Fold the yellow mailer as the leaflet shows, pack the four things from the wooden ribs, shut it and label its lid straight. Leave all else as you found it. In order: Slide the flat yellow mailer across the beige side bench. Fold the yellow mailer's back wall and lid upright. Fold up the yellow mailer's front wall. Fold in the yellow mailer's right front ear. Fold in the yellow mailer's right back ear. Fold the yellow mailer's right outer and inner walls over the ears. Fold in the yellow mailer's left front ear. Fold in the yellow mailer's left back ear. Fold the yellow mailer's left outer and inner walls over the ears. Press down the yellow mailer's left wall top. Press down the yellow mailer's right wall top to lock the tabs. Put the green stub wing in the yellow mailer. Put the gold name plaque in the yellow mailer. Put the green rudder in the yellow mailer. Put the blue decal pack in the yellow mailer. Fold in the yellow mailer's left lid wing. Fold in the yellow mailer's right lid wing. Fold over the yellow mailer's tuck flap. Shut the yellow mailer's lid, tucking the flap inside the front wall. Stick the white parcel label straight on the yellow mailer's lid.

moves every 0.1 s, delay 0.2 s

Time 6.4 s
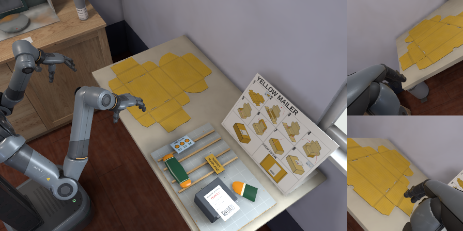C554 R448747435499600500574501567096t517487622i529606624m506607625r482607621e395757362 L366752497500600499426499433096t517513622i529394623m506393625r482393621e296774470

hold
L500500500500505500500e498500506
L501499500500512500500e494500515
L501499500500516500500
L501499500500517500500e494500515
L501499500500518500500e492500519
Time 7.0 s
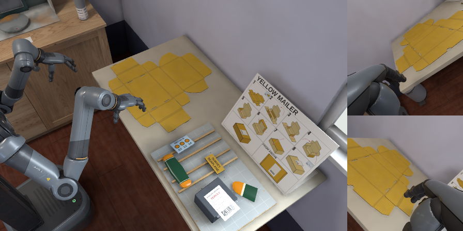C554 R448747435499600500574501567096t517487622i529606624m506607625r482607621e395757362 L367752497499600500418499442096t517513622i529394623m506393625r482393621e295774473

L502499500500518500500e491498522
L502499500500518500500e491497521
L501499500500517499500e491497521
L501499500500517499500e491496521
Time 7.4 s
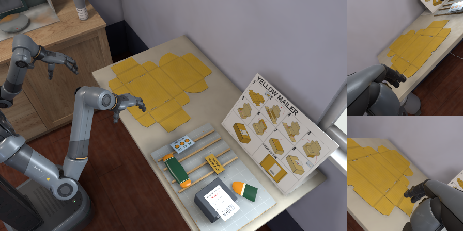C554 R448747435499600500574501567096t517487622i529606624m506607625r482607621e395757362 L367752497499600500406499466096t517513622i529394623m506393625r482393621e292774480

L501499500500518500500e492495521
L501499500499518500500e493493521
L501499500499517500500
L501500500500517500500
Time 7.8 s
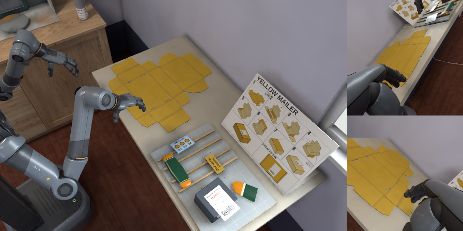C554 R448747435499600500574501567096t517487622i529606624m506607625r482607621e395757362 L368752497499600500400499493096t517513622i529394623m506393625r482393621e288772490

L502500500500517500500e499495512
L502499500500517500500e496492519
L501499500500517500500e494490521
L501499500500518500500e494489522
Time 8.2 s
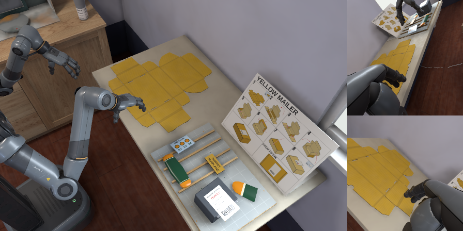C554 R448747435499600500574501567096t517487622i529606624m506607625r482607621e395757362 L369752496499600500402499519096t517513622i529394623m506393625r482393621e288770496

L501499500499518500500e495488522
L502499500499517500500e496487521
L502500500500517500500e496486520
L502499500500517500500e497484520
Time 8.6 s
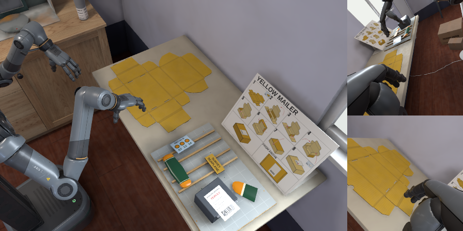C554 R448747436499600500574501567096t517487622i529606624m506607625r482607621e395757362 L369751496499600500411499545096t517513622i529394623m506393625r482393621e286765505

L501499500500517500500e497484520
L501500500500513500500
L500500500e499495506
L500500500499501500500
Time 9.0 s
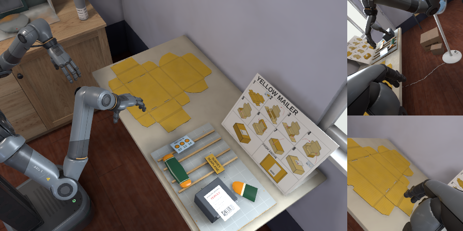C554 R448747436499600500574501567096t517487622i529606624m506607625r482607621e395757361 L370751496499600501425499566096t517513622i529394623m506393625r482393621e284758514

hold
hold
L502499498496500498500
L506497495490501496500
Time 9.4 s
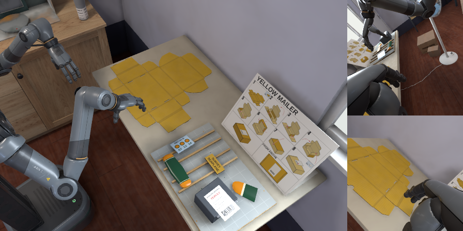C554 R448747435499600500574501567096t517487622i529606624m506607625r482607621e395757362 L370751496499600500427499568096t517513622i529394623m506393625r482393621e284757516

L507496493486502495500
L508497493485503494500
L508497493485503494500
L508497493485502494500
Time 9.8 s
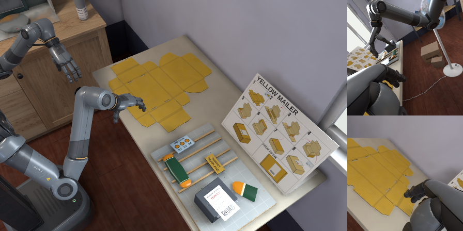C554 R448747435499600500574501567096t517487622i529606624m506607625r482607621e395757362 L373750493505599484429514569096t517513622i529394623m506393625r482393621e285759513

L508497492485502494500
L508497492485502494500
L508498493485503494500
L509498493485503494500
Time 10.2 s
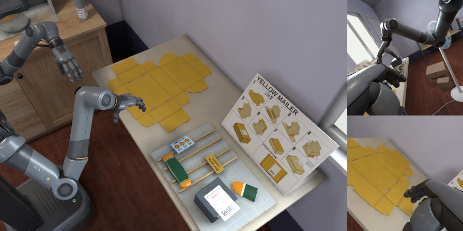C554 R448747436499600500574501567096t517487622i529606624m506607625r482607621e395757362 L376748489512592462434536566096t517513622i529394623m506393625r482393621e286763508

L509498493485502494500
L508498492485502494500
L506499494489502496500
L503499497495501498500
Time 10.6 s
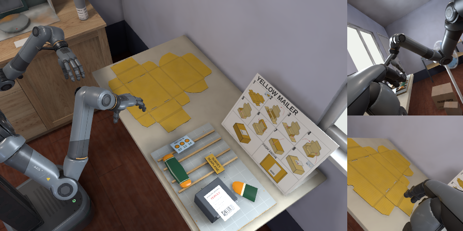C554 R448747436499600500574501567096t517487622i529606624m506607625r482607621e395757362 L380747485518579442440556557096t517513622i529394623m506393625r482393621e288766502

hold
hold
R484496517504499496500 L495500510502493503500
R468492535508499492500 L491500519503487507500
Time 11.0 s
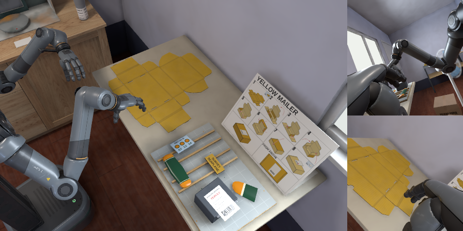C554 R448747435499600500574501567096t517487622i529606624m506607625r482607621e395757362 L382746484519574436442562554096t517513622i529394623m506393625r482393621e289768499

R460489542509499491500 L489500523504484508500
R461489542509498491500 L489500523504484507500e485501502
R463491541510498491500 L490500522504484508500e486501501
R464492541510498491500 L492500521505484508500
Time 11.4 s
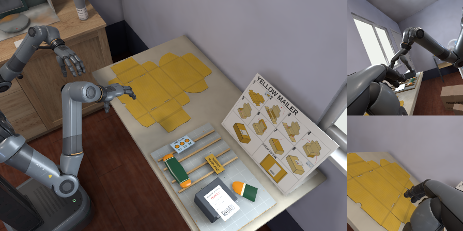C554 R435743450510599510572486568096t517487622i529606623m506607625r482607621e394759365 L378747492524579444428553544096t517513622i529394623m506393625r482393621e284768500

R463491541510498491500 L492500522505484508500
R462491541509498491500 L491500523504485507500
R462491541509498491500 L490500523504485507500
R465493538509498492500 L491501522505484508500
